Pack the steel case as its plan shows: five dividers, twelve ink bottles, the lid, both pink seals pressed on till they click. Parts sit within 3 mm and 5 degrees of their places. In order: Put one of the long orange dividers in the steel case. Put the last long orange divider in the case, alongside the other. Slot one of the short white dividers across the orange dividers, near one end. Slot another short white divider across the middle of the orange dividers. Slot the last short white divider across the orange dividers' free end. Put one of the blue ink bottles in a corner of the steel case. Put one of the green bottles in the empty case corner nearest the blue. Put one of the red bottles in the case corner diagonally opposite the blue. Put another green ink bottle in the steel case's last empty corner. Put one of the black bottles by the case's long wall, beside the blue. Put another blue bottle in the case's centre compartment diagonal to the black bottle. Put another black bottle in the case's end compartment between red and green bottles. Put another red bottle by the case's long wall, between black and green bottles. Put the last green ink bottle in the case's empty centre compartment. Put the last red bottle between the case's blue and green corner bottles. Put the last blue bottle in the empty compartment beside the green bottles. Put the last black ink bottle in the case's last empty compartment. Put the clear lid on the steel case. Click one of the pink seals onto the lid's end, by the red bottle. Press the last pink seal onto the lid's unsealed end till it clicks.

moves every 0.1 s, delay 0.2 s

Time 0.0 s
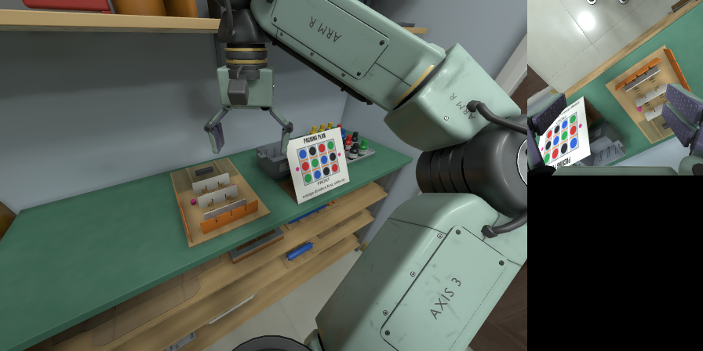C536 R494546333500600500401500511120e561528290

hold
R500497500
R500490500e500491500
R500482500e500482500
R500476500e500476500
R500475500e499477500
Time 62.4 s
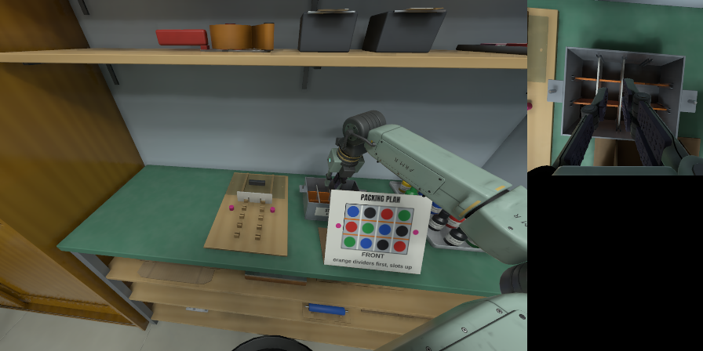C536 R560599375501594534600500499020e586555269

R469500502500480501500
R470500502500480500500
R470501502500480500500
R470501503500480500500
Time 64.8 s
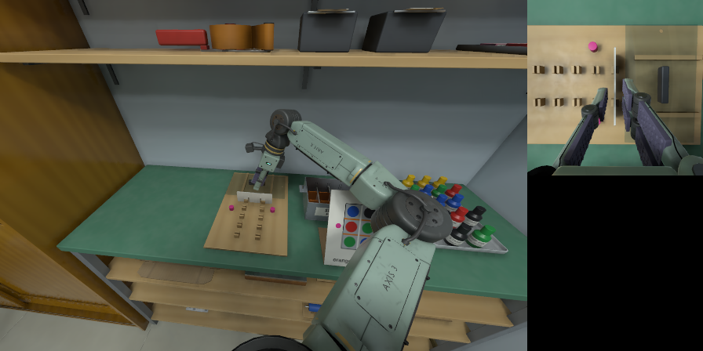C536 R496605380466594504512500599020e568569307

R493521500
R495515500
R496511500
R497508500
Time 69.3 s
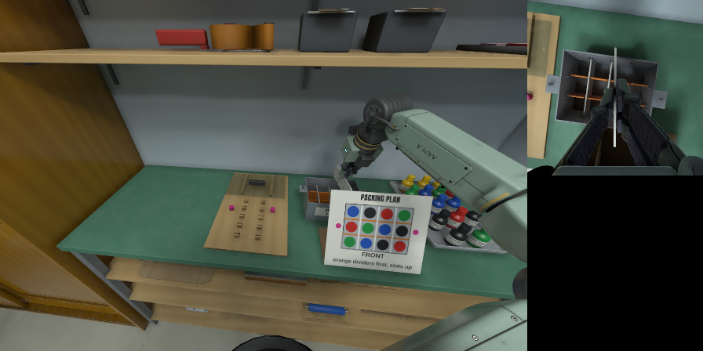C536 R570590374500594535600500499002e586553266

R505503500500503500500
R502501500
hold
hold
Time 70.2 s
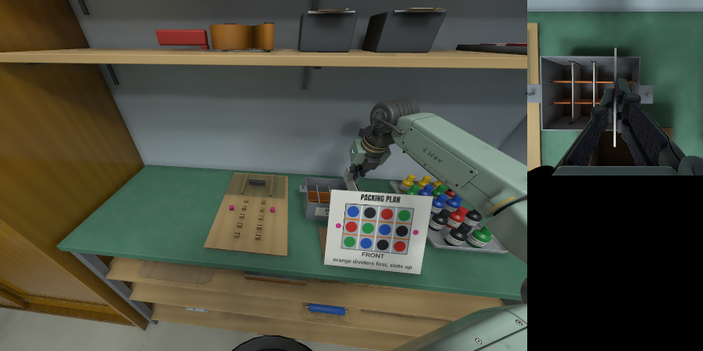C536 R576593373504594534599500489002e586552265

R499523500
R500525500
R500526500
R500525499
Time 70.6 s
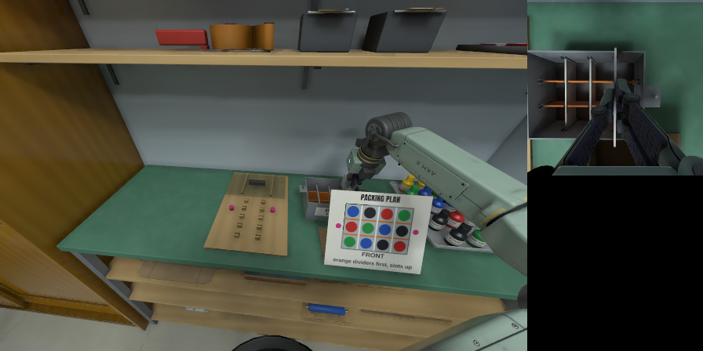C536 R576601373504594534599500489002e587556264

R500523500
R500520500
R500515500
R500510500
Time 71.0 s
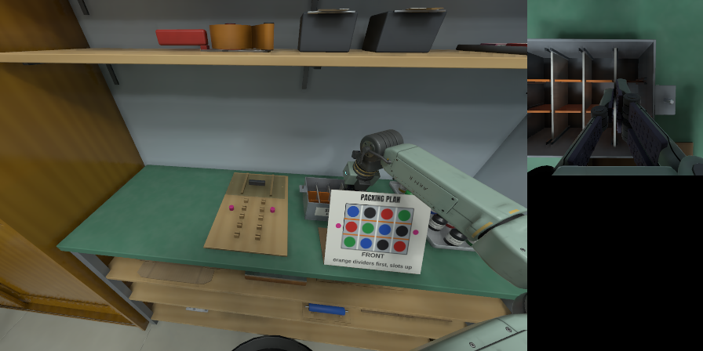C536 R576612373504594534599500489002e589561263

R500505500
hold
hold
R500501500500500500510
hold
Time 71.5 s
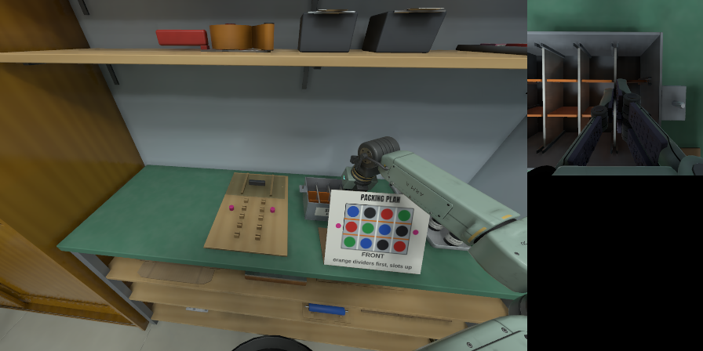C536 R576615373504594534599500489002e589563263

hold
hold
hold
hold
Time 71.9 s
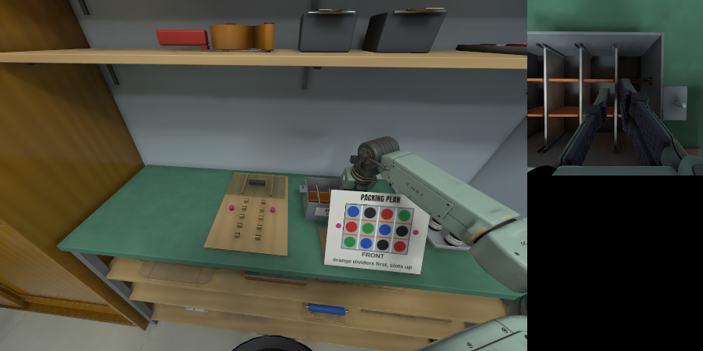C536 R576615373504594535599500489016e589563263

R500489500
R500475500500500500522
R500464500499500500500
R499463499
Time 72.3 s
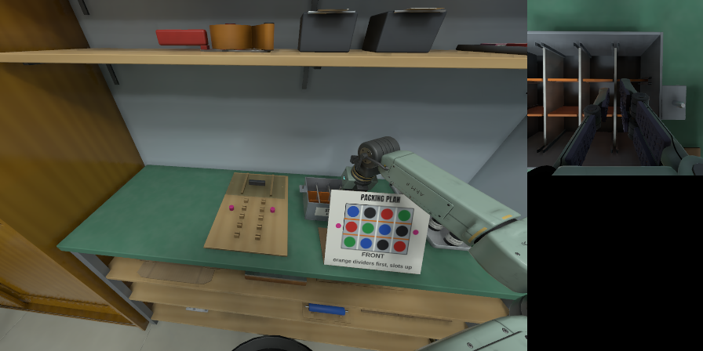C536 R576614373504594534599500489016e589562263

R498473498498500501500
R497487495496500501500
R495497490491500501500
R493499485486500501500
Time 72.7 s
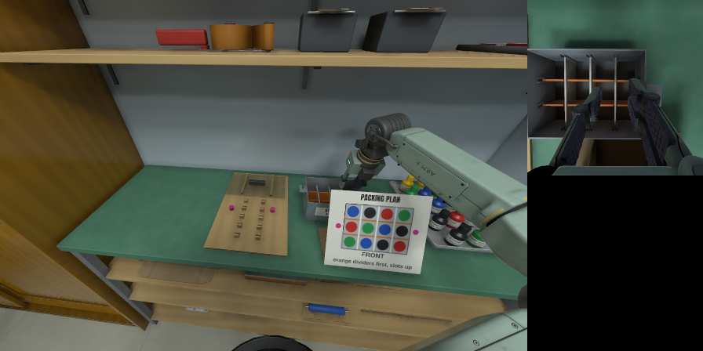C536 R575599372503595532599500489038e587555265

R491500483483500501500
R490500482483500502500
R492500484486500502500
R495500488489500501500
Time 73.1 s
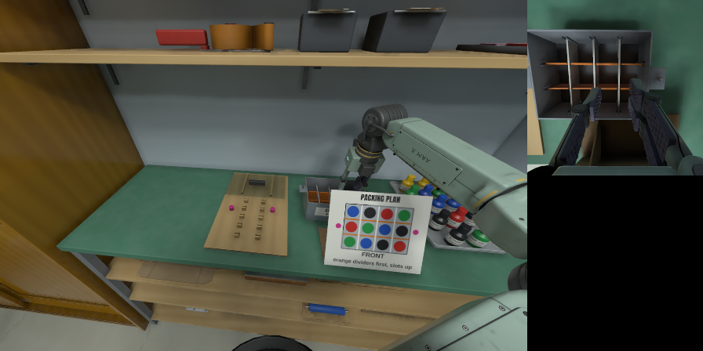C536 R573599367502599516599500489038e585552269

R497500494
R499500498498500500500
hold
hold
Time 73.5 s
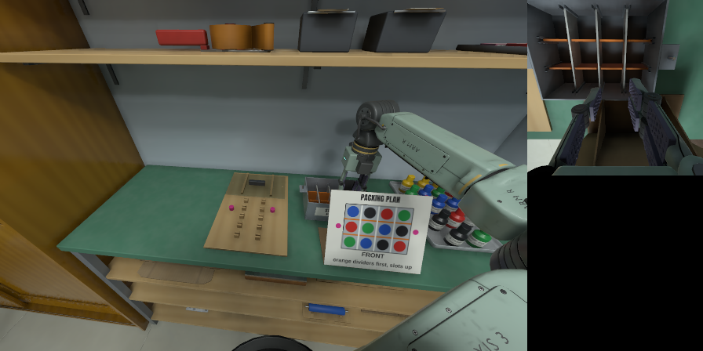C536 R570599362500600500599500489038e583550273

hold
B501498500
B502493500
R500501501 B504488500
B506483500
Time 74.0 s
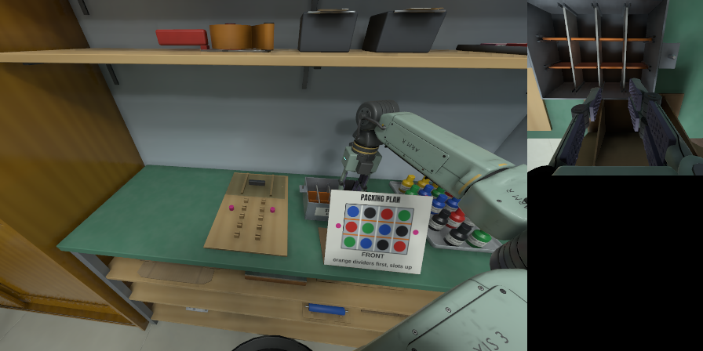C536 R570599362500600500599500489038e583550273

B507479500
B509475500
B510471500
B512467500
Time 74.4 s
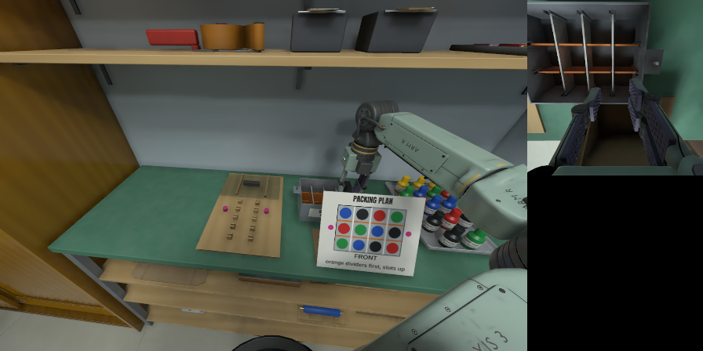C536 R570599362500600500599500489038e583550273

B513463500
B513461500
B514458500
B515458500
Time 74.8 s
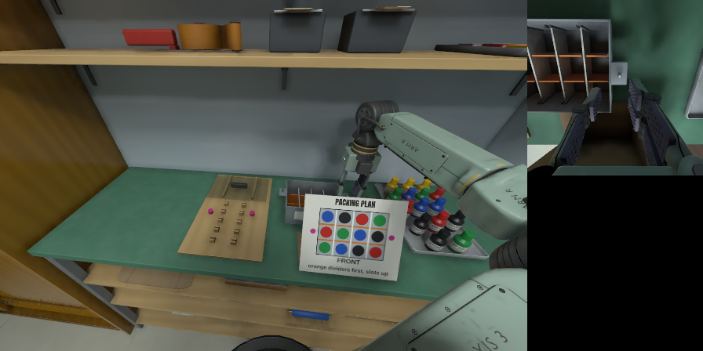C536 R570599362500600500599500489038e583550273

B515456500
B515456500
B515456500
B515456500
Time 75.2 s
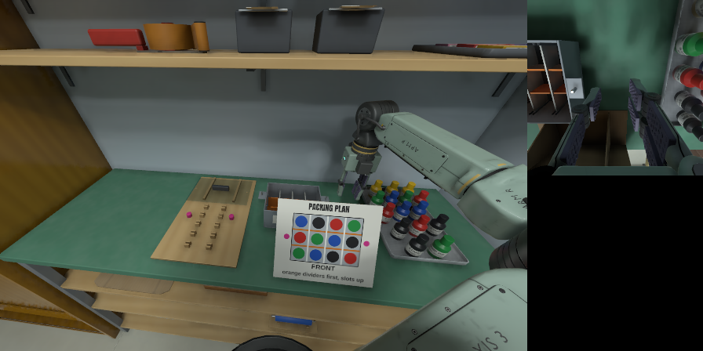C536 R570599362500600500599500489038e583550273

R500500500 B515457500
B515459500
B514461500
B513463501
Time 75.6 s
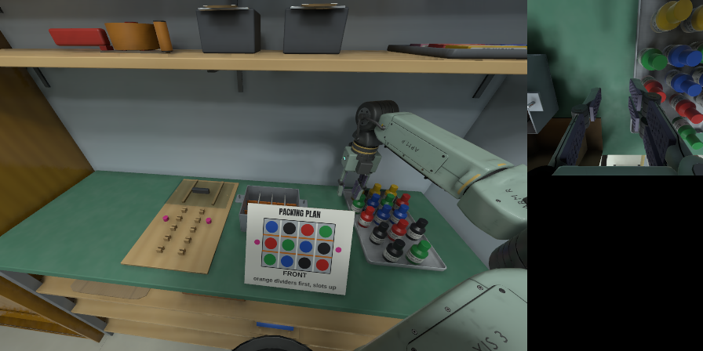C536 R570599362500600500599500489038e584550274

B511466500
B510470500
B509474500
B508478500
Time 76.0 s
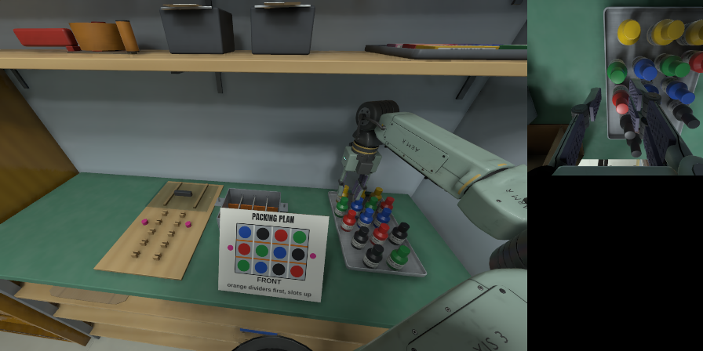C536 R570599362500600500599500489038e582550273

B506482500
B504487500
B503493500
hold
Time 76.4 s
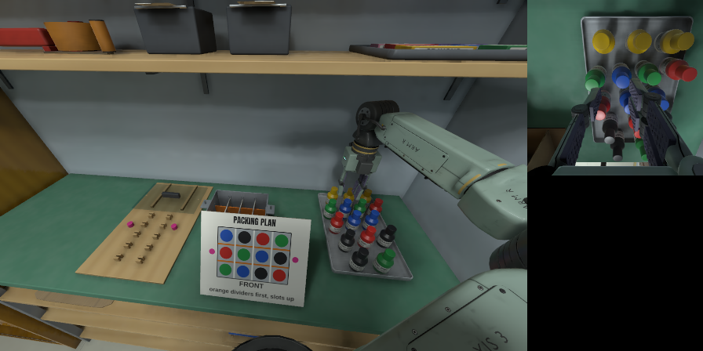C536 R570599362500600500599500489038e582550273

hold
hold
hold
hold
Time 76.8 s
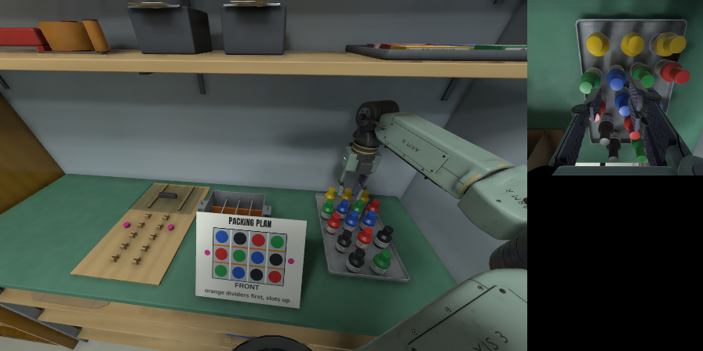C536 R570599362500600500599500489038e583550273

R502513501500500500495
R503523502
R503520502
R501508501
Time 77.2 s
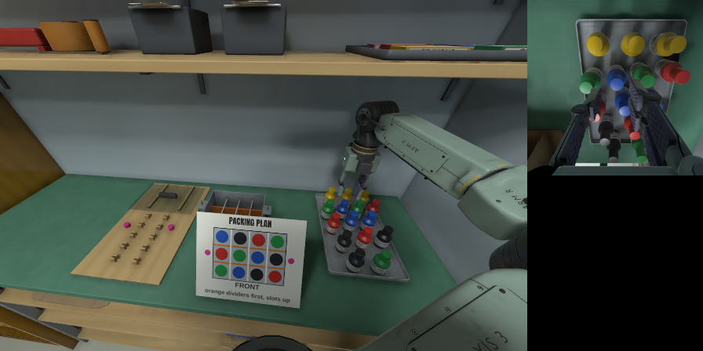C536 R570601362500600500599500489038e583550273

R500506500
R500509500
R500511500
R500510500
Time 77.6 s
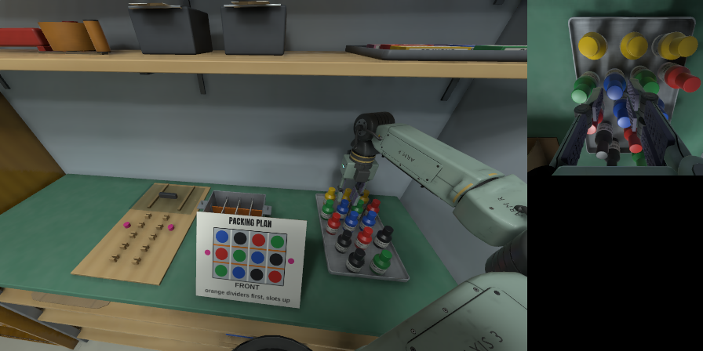C536 R571607363500600500599500489033e584553274

hold
R500502500
hold
R500500500500500500486
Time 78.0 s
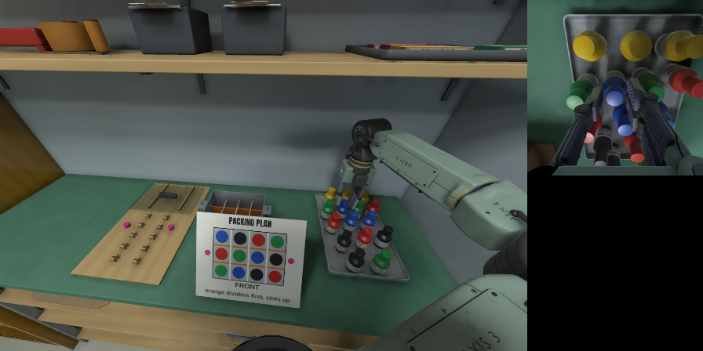C536 R571611363500600500599500489033e584555273

hold
R500500500
hold
hold
R500500500500500500494
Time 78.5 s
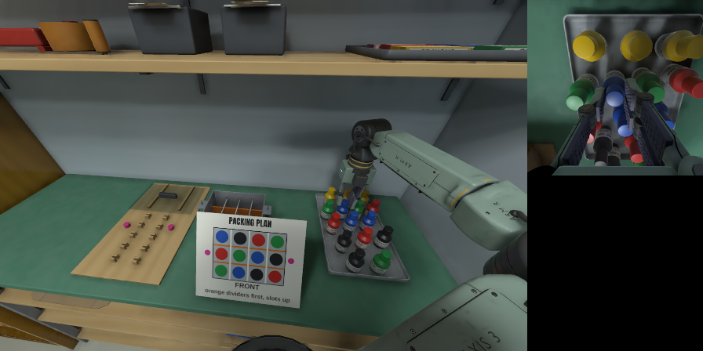C536 R571611363500600500599500489023e584555273

hold
hold
R500486500
R500470500
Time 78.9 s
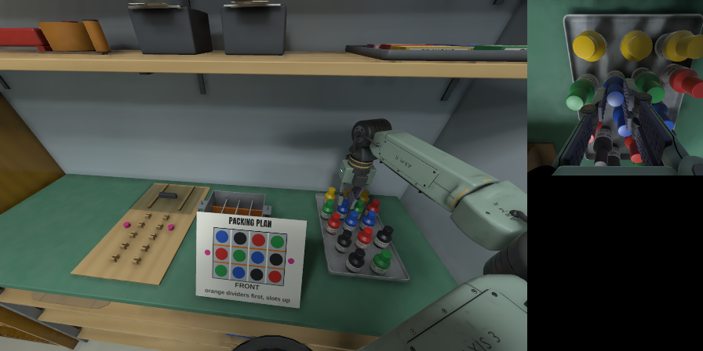C536 R571611363500600500599500489022e584555273

R499455500
R497449500
R493455500500501500500
R488466500500503500500
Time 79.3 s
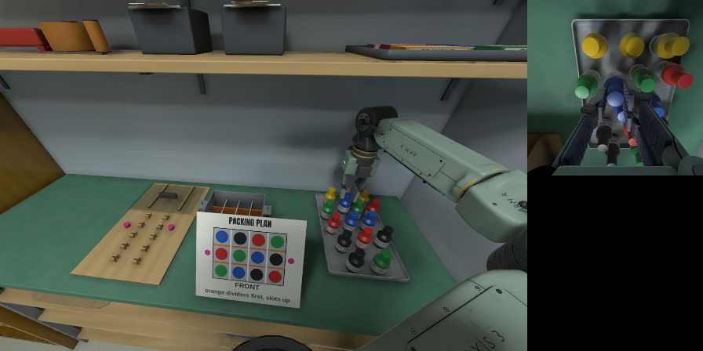C536 R571597363500600500599500489022e581547274

R476482501500505501500
R463494502500508501500
R451501502500510501500e495500512
R446501502500511501500e496506516
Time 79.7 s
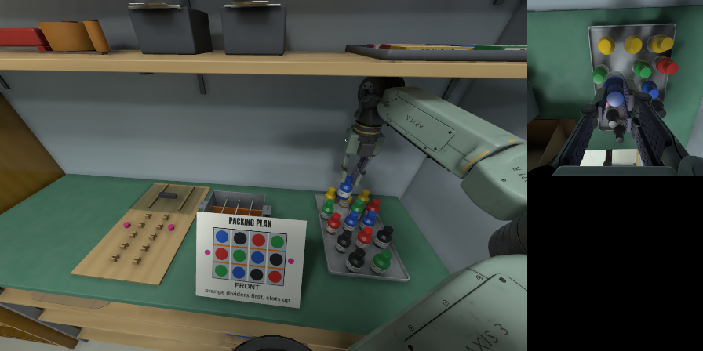C536 R563585363499600501599501483022e578542276

R444500502500511502500
R442500502500512502500
R443500502500512502500e490503523
R443500502501512502500e489506526
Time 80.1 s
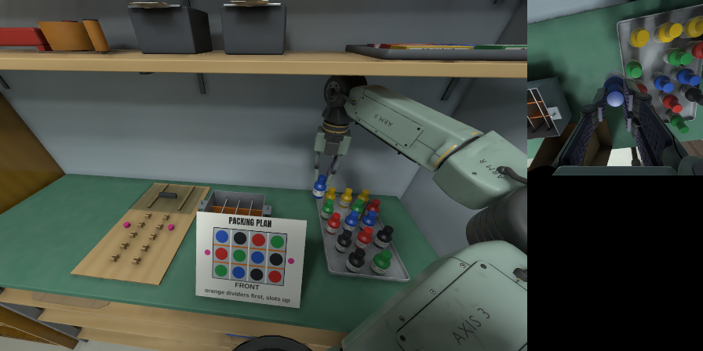C536 R543585364498600501595502470022e576543281

R443501503501511502500e486502525
R444500502501511501500e483503527
R444500502500512501500e481503528
R444501503500512501500e478500527
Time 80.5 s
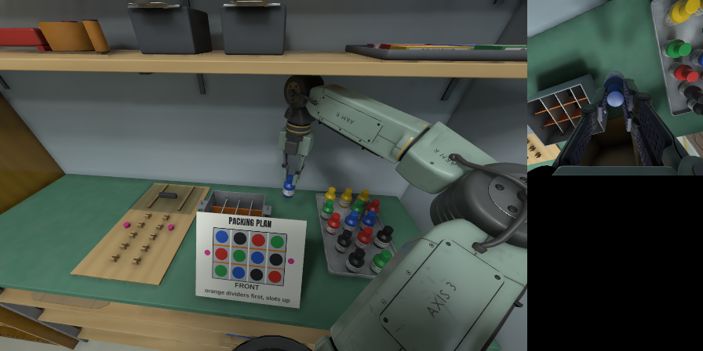C536 R519585365497600502589504454022e571543290

R444501503501511502500e476504530
R444501502501511502500e474504529
R443501502501512501500e470498526
R445501502501512501500e468500526
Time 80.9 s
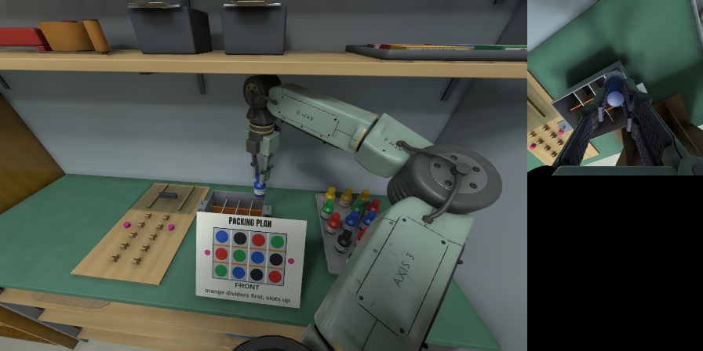C536 R493586366496600503578505438022e559544306

R452501502501510501500e471507525
R461502502501508501500e476506519
R472503501501506501500
R483502500501504501500
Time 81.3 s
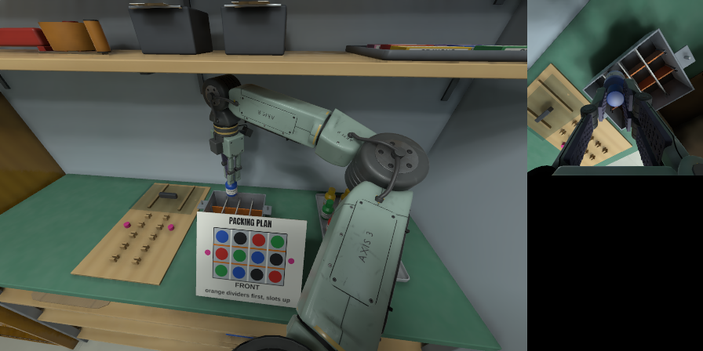C536 R471586367495600505568507427022e546545316

R492501500
R497500501
hold
hold
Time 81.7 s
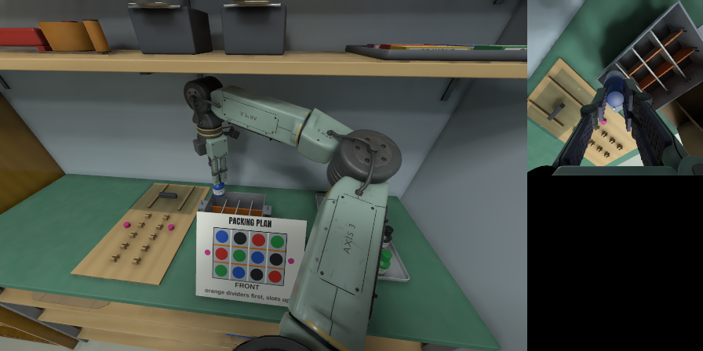C536 R464587367495600506564508423022e543545318

hold
R497504500
R494507500
R495506501
R499505501
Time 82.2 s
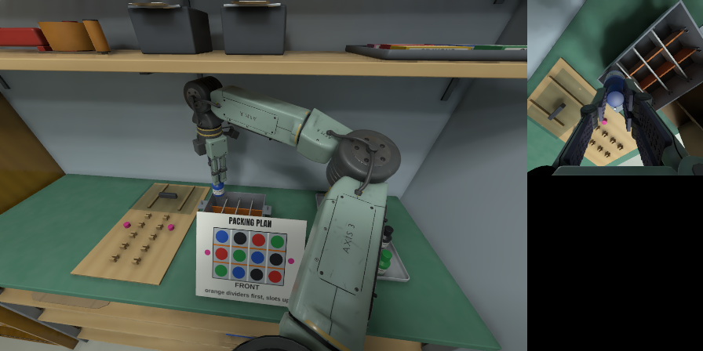C536 R464587367495600506564508423022e543545318

R500511500
R500519499
R500525500
R500527500
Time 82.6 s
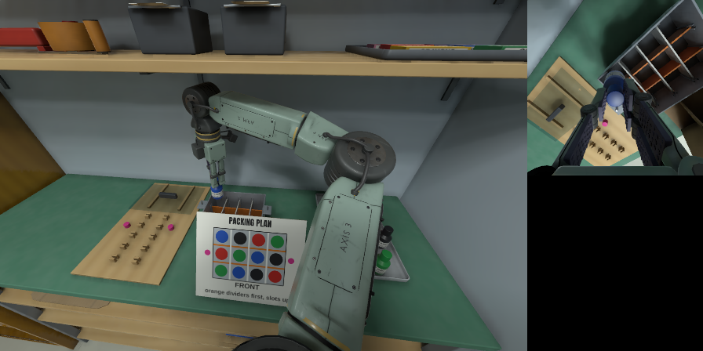C536 R462591367495600506564508423022e542546319

R500527500
R500525500
R499519501499500499500
R499513501498500498500
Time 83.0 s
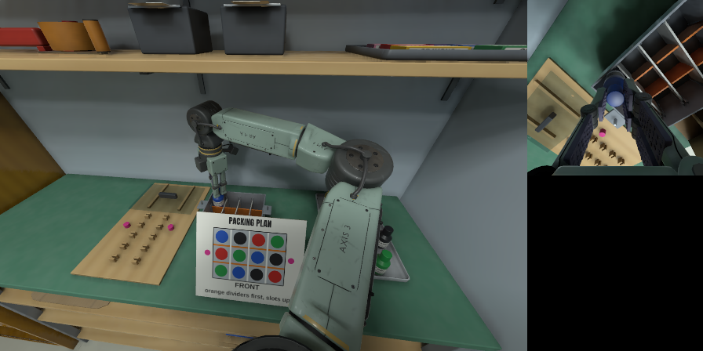C536 R462602367495600506564508424022e544551320

R499510502498500498500
R499509502498500498500
R499505501
hold
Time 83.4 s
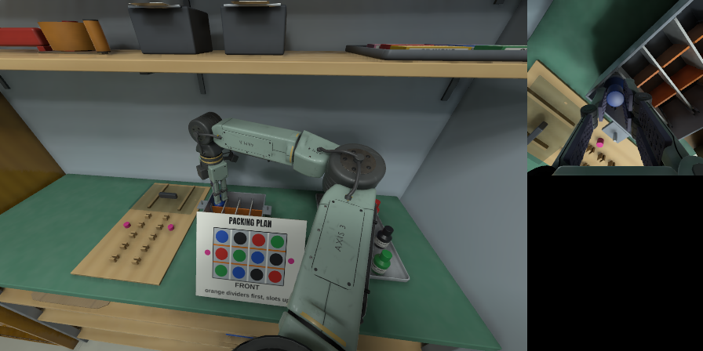C536 R462609368497600504564505423022e543553322

hold
R500501500500500501510
R500501500500500500504
R500501500500500500500
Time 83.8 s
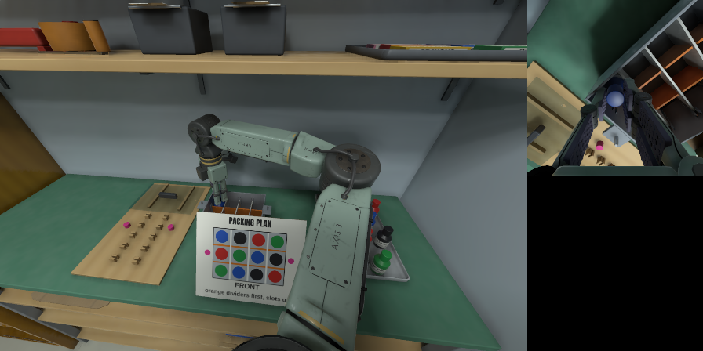C536 R462610368498600503564503423022e541554322

hold
hold
hold
R500490501
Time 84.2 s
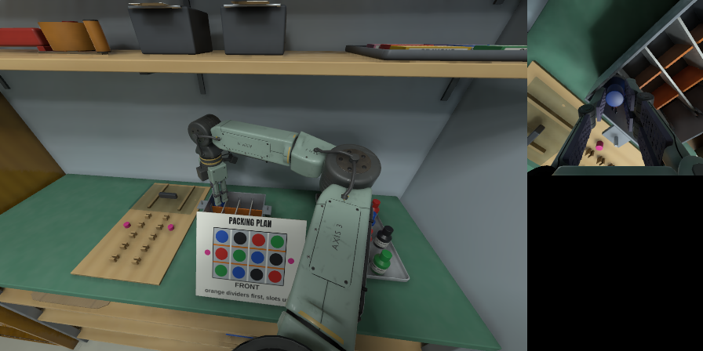C536 R462610368498600503564504423026e542554322

R501480501500500500512
R508479500500499500500
R518486499500498500500
R535492498500497500500
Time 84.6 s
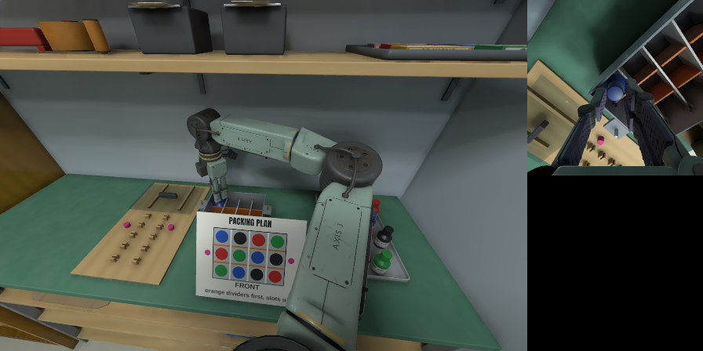C536 R462605368498600503564503424029e541552322

R549494497500495500500e535504480
R556496496499494500500e538506476
R558498496499494499500e537507474
R558499496499494499500
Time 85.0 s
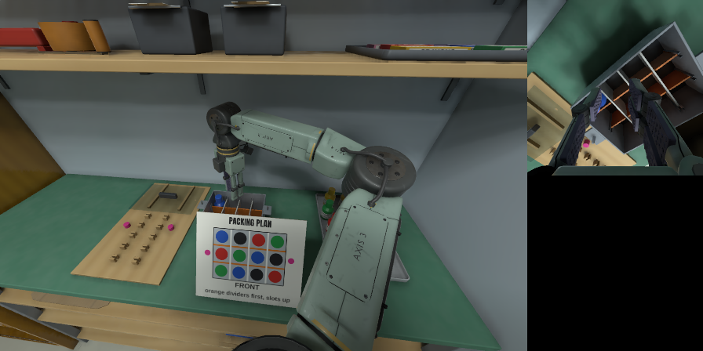C536 R481602367498600502569503428038e555552313

R558499496499494499500
R558499497500494499500
R558500496500494499500
R559500496499494499500
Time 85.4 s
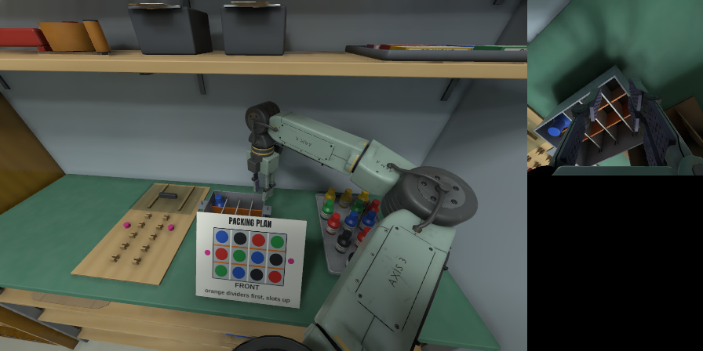C536 R503601365498600501575502434038e566555304

R557500496499494499500
R558500496499494499500
R557500496500494499500
R557500497500494499500e513501475
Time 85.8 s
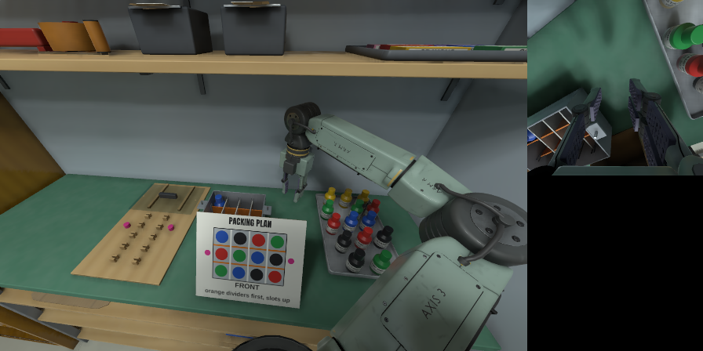C536 R527601364499600501581502441038e577557291

R557500497499494499500e510495475
R547500497499495499500e506494482
R535500498500496499500
R518500499
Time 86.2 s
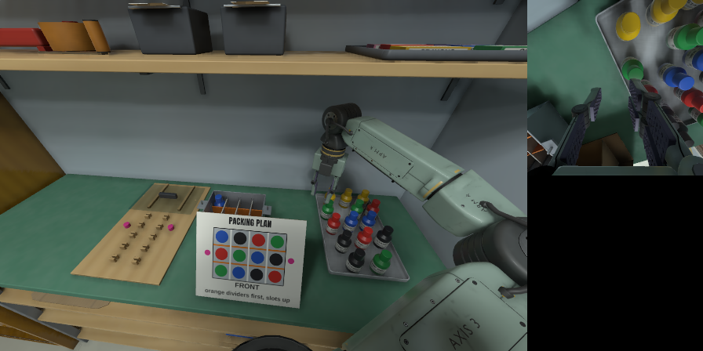C536 R551601362499600500585501448038e583558280

hold
R500500500
hold
R500502501
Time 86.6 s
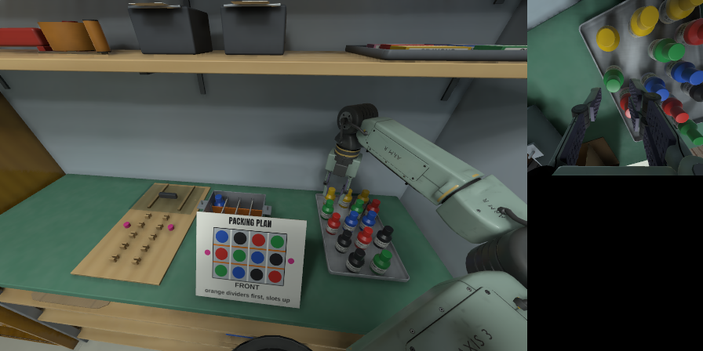C536 R558601362500600500587500450038e584557277

R499509502
R499516503
R499517502
R500514501
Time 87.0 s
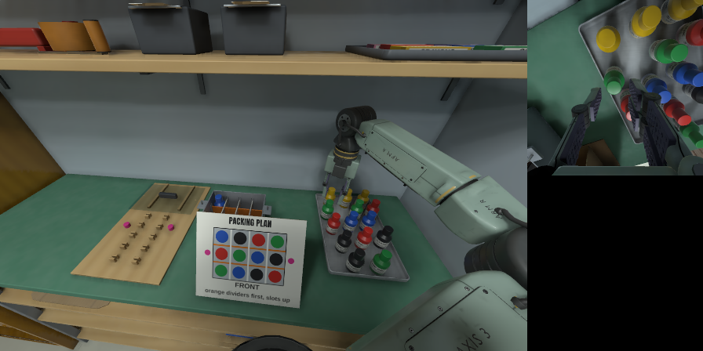C536 R558603362500600500587500450038e584558277

R500512500
R500510500
R500507500
hold
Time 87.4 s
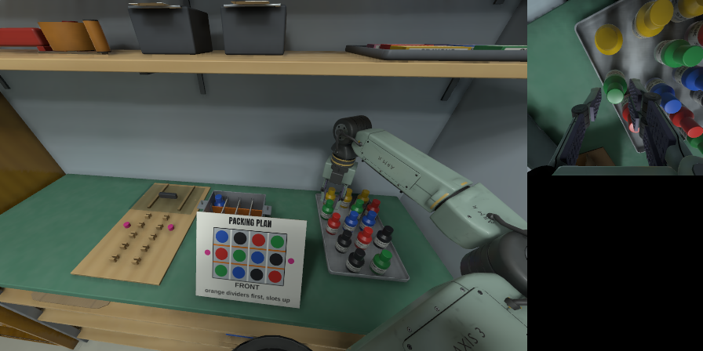C536 R558609363500600500587500450038e585561277

hold
R500499500500500500481
R500500500
hold
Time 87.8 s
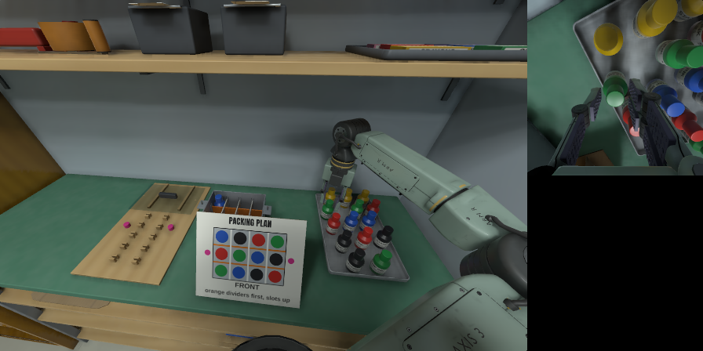C536 R558611363500600500587500450038e585562277

hold
hold
hold
R500500500500500500494
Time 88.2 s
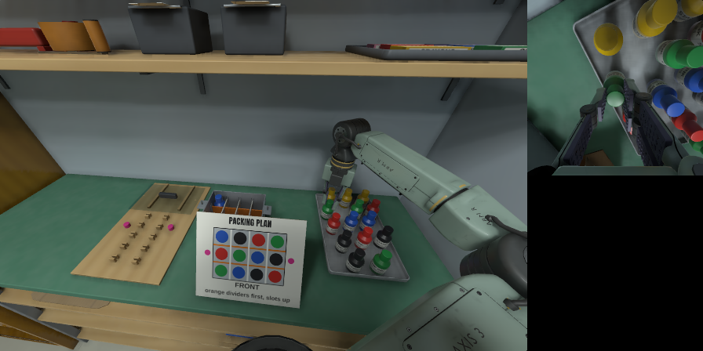C536 R558611363500600500587500450023e585562277

hold
hold
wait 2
R500487500
R498473500
